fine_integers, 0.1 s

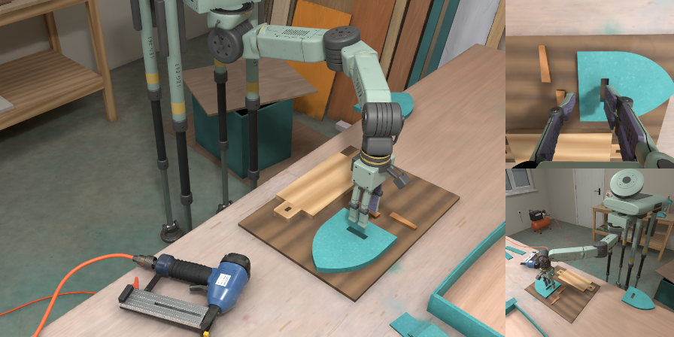R 875 -2 70, 0 0 -100, 27 -96 0, 49. Base. Camera 1560 -692 884, -70 40 -59, 50 87 0
87455,-238,7025,-31112,-4290,-2,4891,0,0,0

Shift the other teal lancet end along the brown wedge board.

87467,-15,4825,-31105,-4429,-15,4894,-14,-2,1
